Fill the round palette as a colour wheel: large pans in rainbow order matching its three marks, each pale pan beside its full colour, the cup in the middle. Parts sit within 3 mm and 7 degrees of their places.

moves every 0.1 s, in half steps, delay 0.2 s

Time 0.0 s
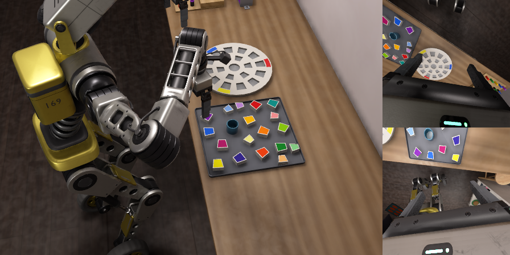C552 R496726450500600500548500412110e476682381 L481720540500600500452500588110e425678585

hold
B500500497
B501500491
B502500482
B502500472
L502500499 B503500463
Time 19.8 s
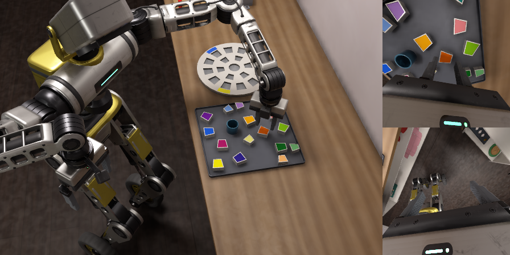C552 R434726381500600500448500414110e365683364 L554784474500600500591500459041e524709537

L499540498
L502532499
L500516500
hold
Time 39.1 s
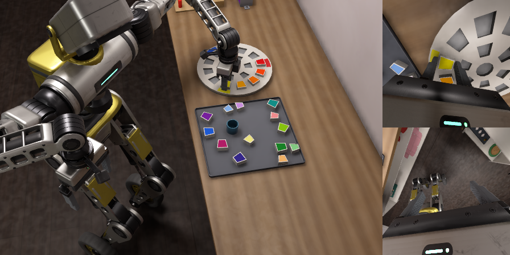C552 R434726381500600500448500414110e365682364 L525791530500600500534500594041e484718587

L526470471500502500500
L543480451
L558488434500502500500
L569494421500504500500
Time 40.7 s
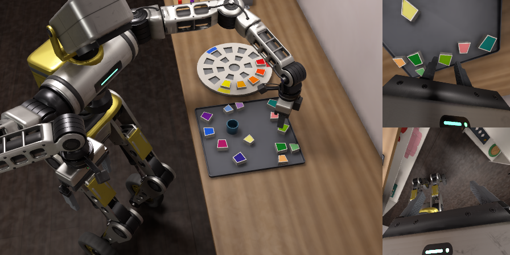C552 R434726381500600500448500414110e365682364 L570784477500600500542500591041e525712531

hold
hold
L500518500
L499536498
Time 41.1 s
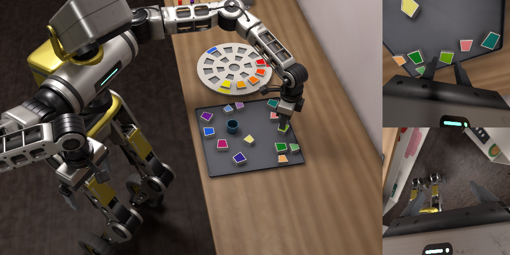C552 R434726381500600500448500414110e365682364 L571784477500600500542500591041e525712531

L499540498e502510493
L500532500
L500516500
hold
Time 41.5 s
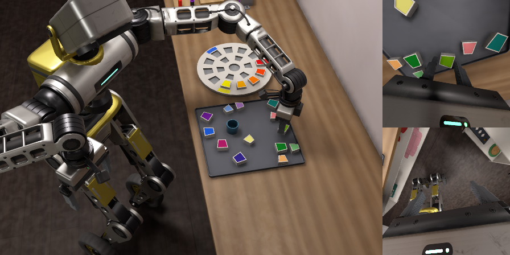C552 R434725381500600500448500414110e365682364 L570791477500600500542500591041e525714529

hold
L500500500500500500489
hold
hold
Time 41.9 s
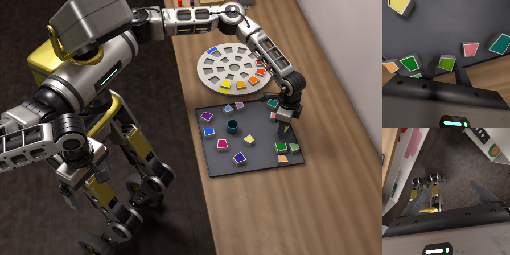C552 R434726381500600500448500414110e365682364 L570792477500600500542500591036e525715529

hold
hold
L500500500500500500496
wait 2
L500478500
L498458501500498500500
L488454511500486500500
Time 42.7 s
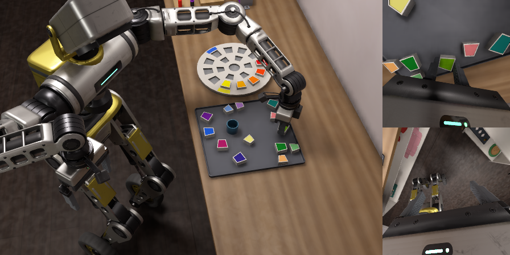C552 R434726381500600500448500414110e365682364 L570790477500600500542500591033e525714529

L476460525500470500500
L464472542500448500500
L451482554500430500500
L440492567500416500500
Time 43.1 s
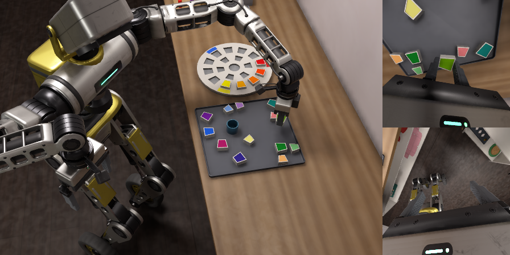C552 R434726381500600500448500414110e365682364 L565782482501600500520500598033e523709539

L432496573500408503500
L431500574500404503500e454498589
L431500574501404502500e451502581
L431500574501404502500e442512583
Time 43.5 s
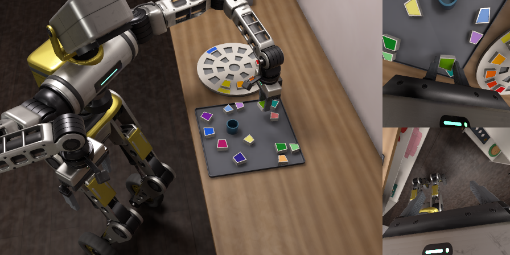C552 R434726381500600500448500414110e365682364 L551780498501600500454501589033e515708558

L431500574500402500500
L431500574500402500500
L431500574501404502500
L431502574501404502500
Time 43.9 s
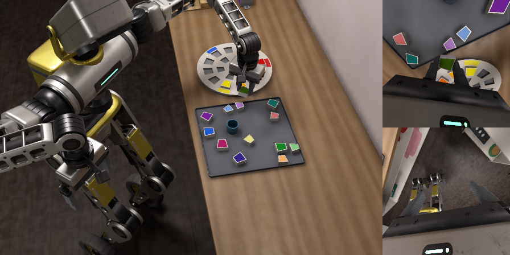C552 R434726381500600500448500414110e365682364 L536780515501600500406501534033e500712577

L433504575500406500500
L437508569500412500500e400536547
L444510559500422500500e408534534
L458512544500440503500e430526520
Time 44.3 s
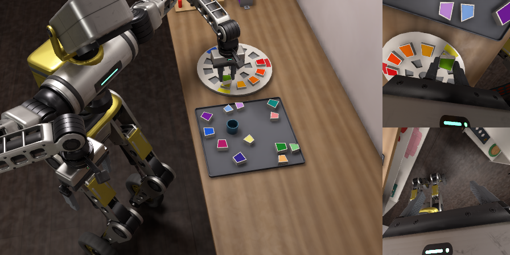C552 R434726381500600500448500414110e365682364 L521781531501600500407501464033e479720589

L473510530500460503500
L486506515500480500500
hold
hold
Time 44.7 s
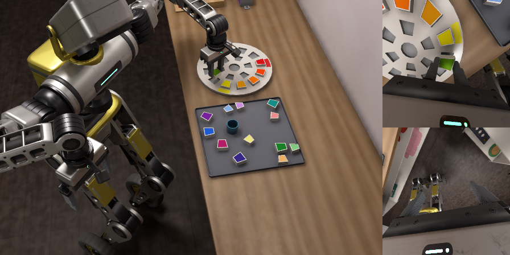C552 R434725381500600500448500414110e365682364 L514783538500600500423500436033e467724593

hold
L500516500
L499532498
L499532498
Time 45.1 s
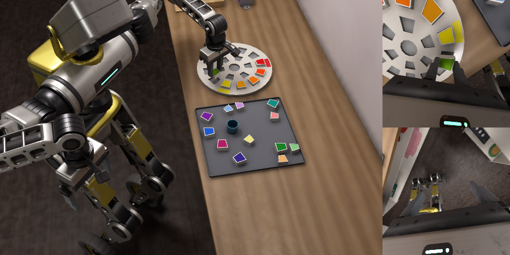C552 R434726381500600500448500414110e365682364 L514785538500600500423500436033e467723593

L500524500
L500516503
L500510500500500500510
L500506500500500500508
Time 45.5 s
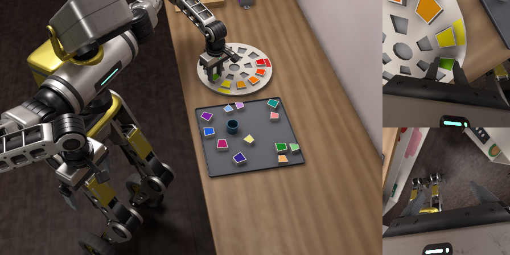C552 R434726381500600500448500414110e365682364 L514790538500600500423500436033e468723592

hold
hold
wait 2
L500482500
L502468499500498500500
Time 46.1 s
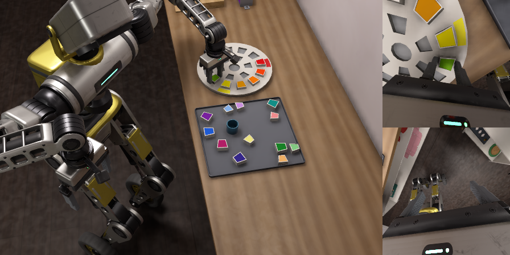C552 R434726381500600500448500414110e365682364 L514791538500600500423500436041e468722592

L514466492500486500500
L530472483500470500500e534504489
L547480470500448500500
L563488461500430500500
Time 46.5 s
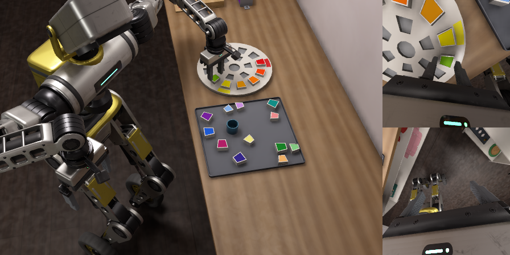C552 R434725381500600500448500414110e365682364 L516785537500600500428500430041e471723592

L577494453501418502500
L583496448500408500500
L587500446500404500500
L587500446500404500500
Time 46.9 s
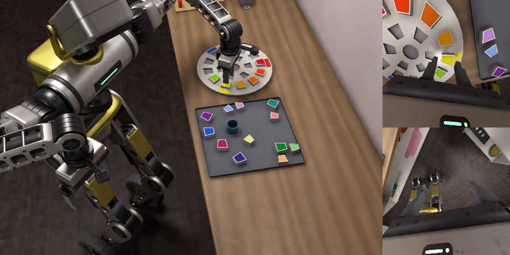C552 R434726381500600500448500414110e365682364 L531782527500600500476500403041e491716583

L587500446499406498500
L585500447500406497500
L579502452502412499500e558478427
L569504456500424500500
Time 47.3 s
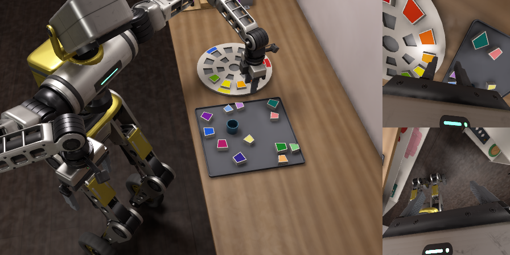C552 R434726381500600500448500414110e365682364 L550783515499600500547500412041e508710568

L554504465499442498500
L536504478499460498500
L517502490499480498500
hold
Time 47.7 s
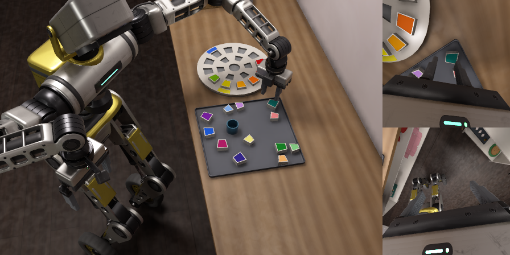C552 R434726381500600500448500414110e365682364 L564783506499600500585500447041e517708556

L500500500500500500500
hold
hold
L498520501
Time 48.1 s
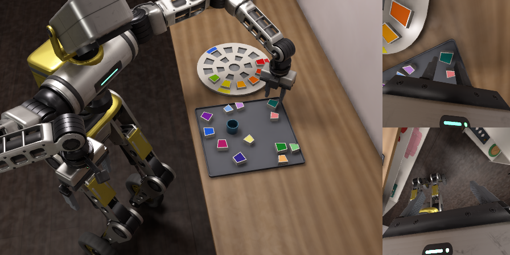C552 R434725381500600500448500414110e365682364 L565783506500600500588500452041e517708555

L498536501
L500538500
L500532500
L500518500502500499500
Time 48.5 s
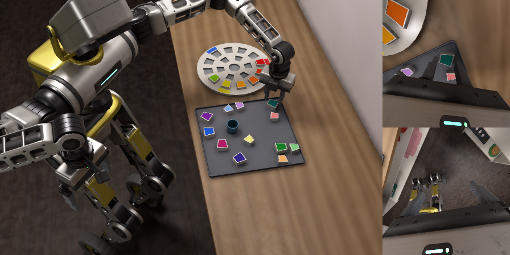C552 R434726381500600500448500414110e365682364 L565789506500600500588500452041e518710554

L500506500
hold
L500500500500500500489
hold
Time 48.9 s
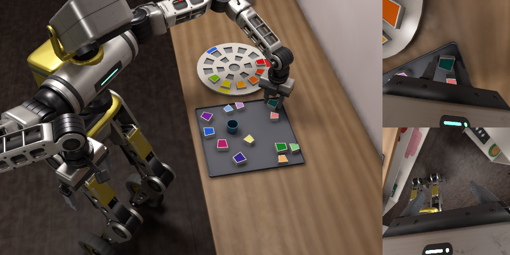C552 R434726381500600500448500414110e365682364 L565792506500600500588500452041e518711553

hold
hold
L500500500500500500496
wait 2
L500478500
L498458501500502500500
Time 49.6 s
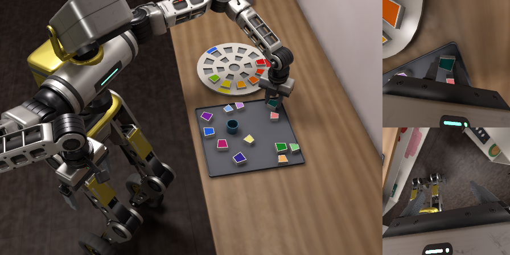C552 R434726381500600500448500414110e365682364 L565792506500600500588500452033e518711553

L492454509500514500500
L480460520500530500500
L466472535500550500500
L457484547500568500500
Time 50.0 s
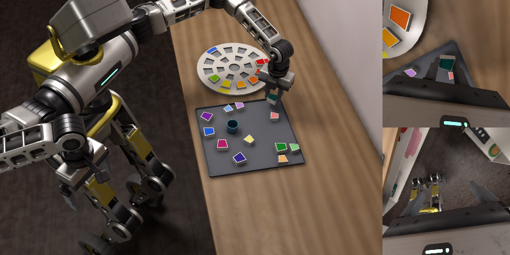C552 R434726381500600500448500414110e365682364 L563783508500600500581500442033e515708558

L448492554501582502500
L443496560501590502500
L441498561500592500500
L439500563500594500500
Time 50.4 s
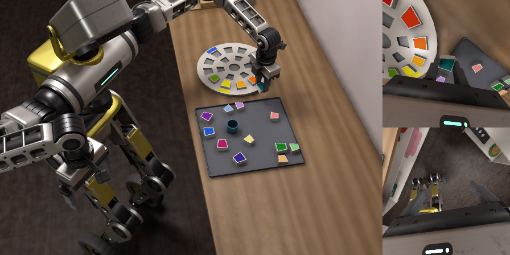C552 R434726381500600500448500414110e365682364 L552780520500600500534500406033e505711572

L439502563501594502500
L441500561501594502500
L439500563501594502500e416536545
L439500563501594502500e413544537
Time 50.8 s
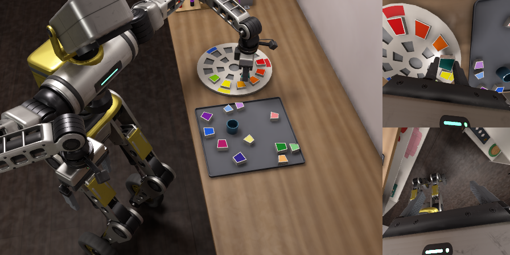C552 R434726381500600500448500414110e365682364 L538780533501600500464500407033e488717585

L440502560500594503500
L440502560500594503500
L439502563500594500500
L442502563500592500500e405518513
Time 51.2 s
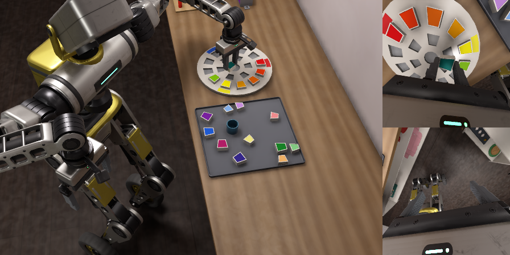C552 R434726381500600500448500414110e365682364 L525781547500600500412500453033e468724592

L446508558501586502500e413514507
L451512549501576502500e427502502
L463510537500558500500e444496499
L476508525500540500500e466496498
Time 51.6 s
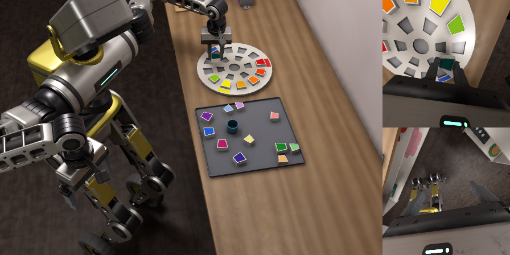C552 R434725381500600500448500414110e365682364 L513782560500600500401500516033e449727594

L490506513501522502500e483500500
Le494500499
L500500500
hold
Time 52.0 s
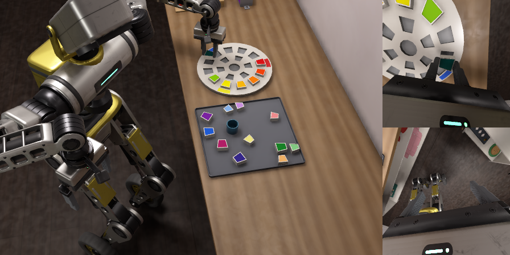C552 R434726381500600500448500414110e365682364 L509783563500600500406500535033e444727593

L500502500
L500518500
L500532500
L502530499
L502524499
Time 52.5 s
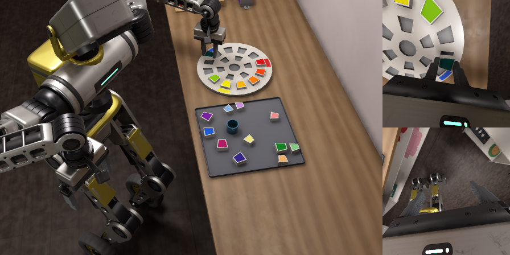C552 R434726381500600500448500414110e365682364 L509786563499600500406499534033e445726594

L499516498
L500510500500500500510
L500504500500500500508
hold
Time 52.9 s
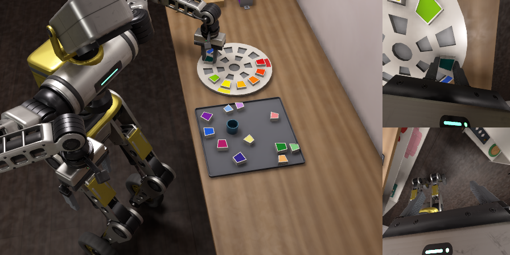C552 R434726381500600500448500414110e365682364 L509791563499600500406499534036e445726594

hold
hold
hold
L500484500
L502468496e497504500
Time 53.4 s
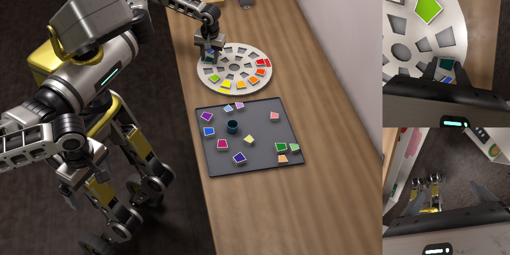C552 R434726381500600500448500414110e365682364 L509791563499600500406499534041e445726594

L510466483500498500500
L521470462500494500500
L534480435500490500500
L540488410500486500500e599490496
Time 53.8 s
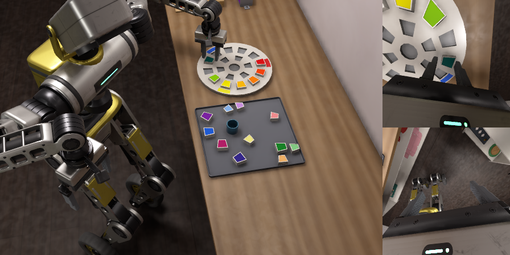C552 R434725381500600500448500414110e365682364 L512784559500600500405500532041e449726594

L540494390500482500500e619484486
L537496375500482500500e633476471
L525498369499482498500
L515500369499480498500
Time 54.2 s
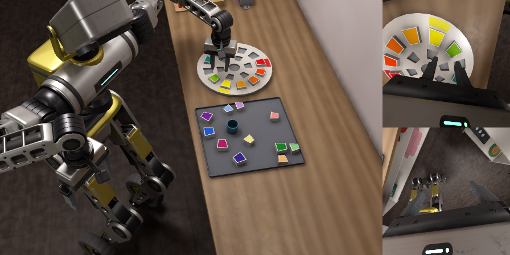C552 R434725381500600500448500414110e365682364 L520782535499600501402499521041e475722590

L498502367500480500500
L485500366499480498500
L472500369497480500500
L460502373497480500500
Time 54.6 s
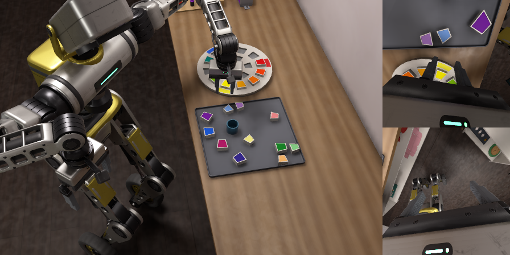C552 R434726381500600500448500414110e365682364 L521782506500600501400500506041e503710573

L454504385497482500500
L452504401498484501500
L459504428498488501500e534490418
L471504451497492500500
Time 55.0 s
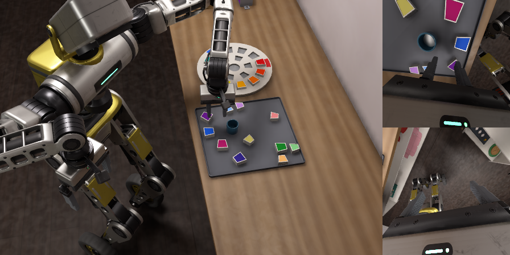C552 R434726381500600500448500414110e365682364 L511783481500600501400500492041e520706549

L486502475
hold
hold
hold
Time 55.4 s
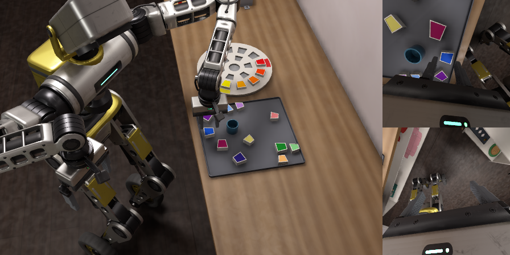C552 R434725381500600500448500414110e365682364 L507784474500600500401501489041e522705541

L500518500
L498536501
L500540500
L500532500
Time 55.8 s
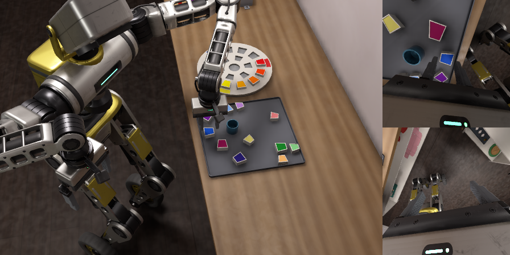C552 R434726381500600500448500414110e365682364 L507788474500600500401500489041e523707540

L500518500
hold
hold
L498500501501500502489
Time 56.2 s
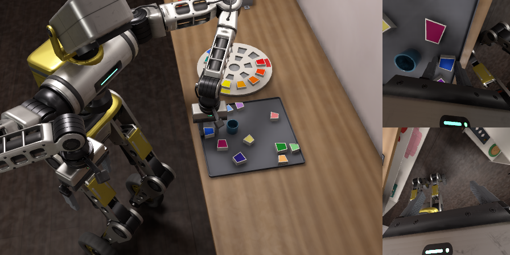C552 R434726381500600500448500414110e365682364 L507792474500600500401500489041e523709539

hold
L500500500500500500500
hold
L500500500500500500496
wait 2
L500478500
L501458502
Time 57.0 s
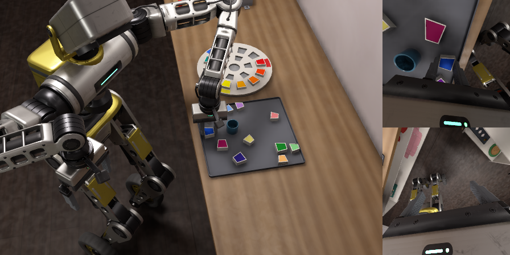C552 R434726381500600500448500414110e365682364 L507792475500600500401500489033e523709539

L510454517500506500500
L520460537500512500500
L533472561500518500500e469490575
L542484583500526500500e455500593
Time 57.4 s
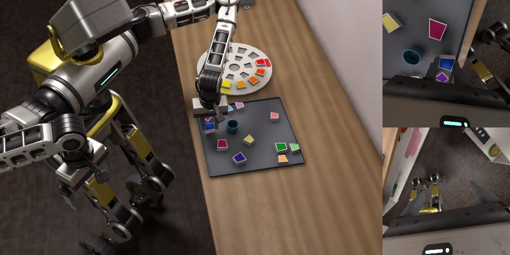C552 R434726381500600500448500414110e365682364 L509784477500600500400500492033e521706546

L545492601500530500500
L544498617502534499500
L538500621502536499500
L532500623502536499500
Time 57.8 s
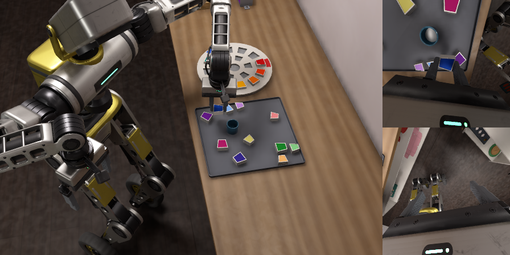C552 R434725381500600500448500414110e365682364 L518780497500600499401500512033e507709570

L524500626502536499500
L515500628501534502500e393552560
L507500627501534502500e391550548
L500500627502536499500e393544534
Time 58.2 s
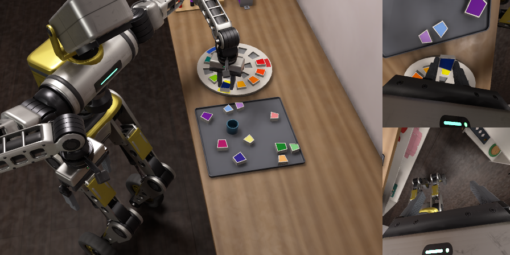C552 R434726381500600500448500414110e365682364 L524780525500600499408500538033e483719587

L489502630502536499500e395536523
L482504626503536500500
L479506616503532500500
L478508601502528499500e430510503
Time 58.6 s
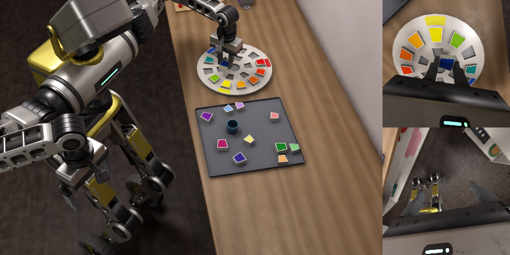C552 R434725381500600500448500414110e365682364 L523781553500600499421501561033e460727593

L480510577502522499500
L484510552503516500500
L492506526
L498502507500502500500
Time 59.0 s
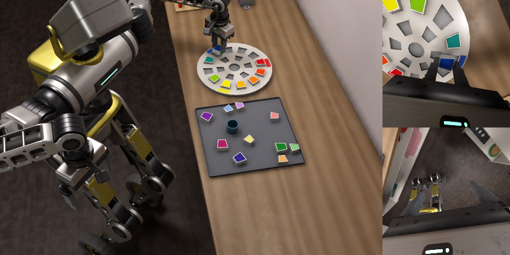C552 R434725381500600500448500414110e365682364 L518783572500600500434500575033e448728593

hold
hold
L502516499
L502532499
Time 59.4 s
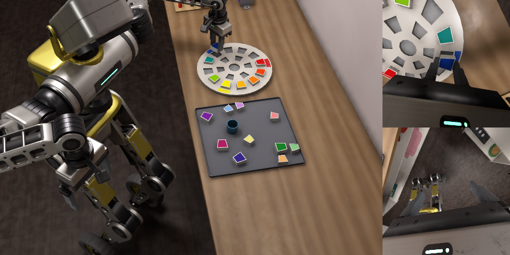C552 R434726381500600500448500414110e365682364 L517783574500600500436500577033e447728593

L500532500e502506499
L500524500e499510498
L500516500
L500510500500500500510
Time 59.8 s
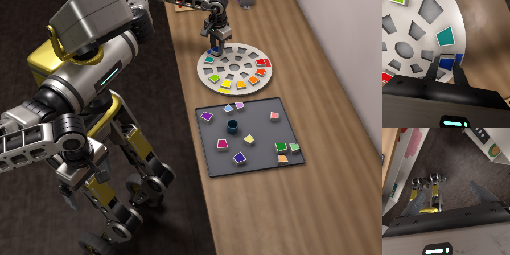C552 R434726381500600500448500414110e365682364 L517789574500600500436500577033e448729593

L500504500500500500508
hold
hold
hold
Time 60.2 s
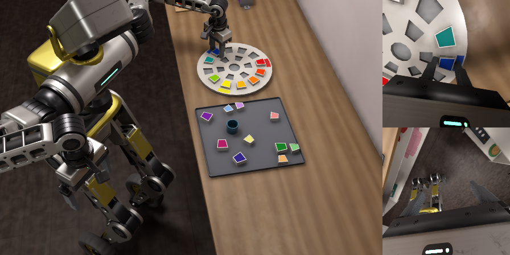C552 R434726381500600500448500414110e365682364 L517791574500600500436500577041e448729593

hold
L500484500
L500468497
L503466480500494500500
L507470460500486500500
L511478434500478500500e534504499
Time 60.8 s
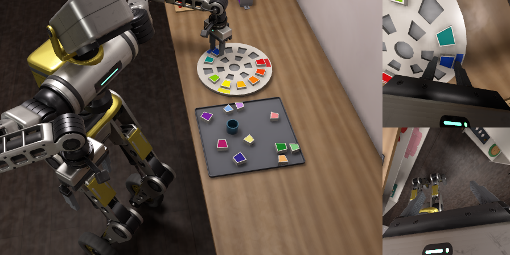C552 R434726381500600500448500414110e365682364 L517787574500600500435500576041e448728594

L515488409500472500500e553504498
L517494392500468500500e574494495
L517498382500462500500e592484489
L518500377500460500500
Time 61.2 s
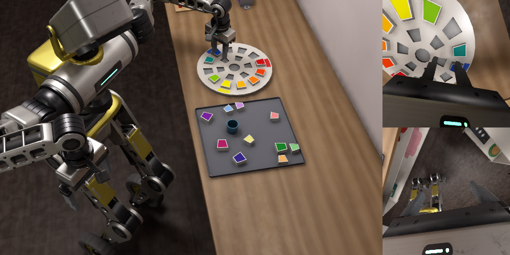C552 R434725381500600500448500414110e365682364 L520782557500600500423500563041e460728593

L518500377498460501500
L516500378497460500500
L515500376499460498500
L514500375500460500500
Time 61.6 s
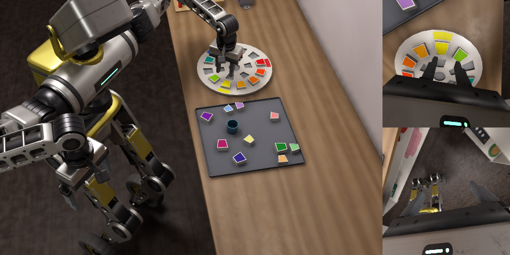C552 R434726381500600500448500414110e365682364 L524782530500600501408500538041e485719586

L514500375498460501500
L512500376497460500500
L512500376497460500500
L514500375497460500500
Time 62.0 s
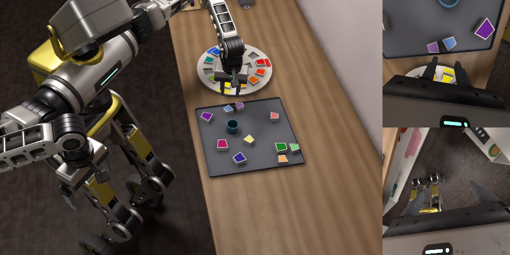C552 R434726381500600500448500414110e365682364 L527782503500600501400500509041e510707566

L511500374499462498500
L510500376499462498500
L509500378497462500500
L508502387497464500500
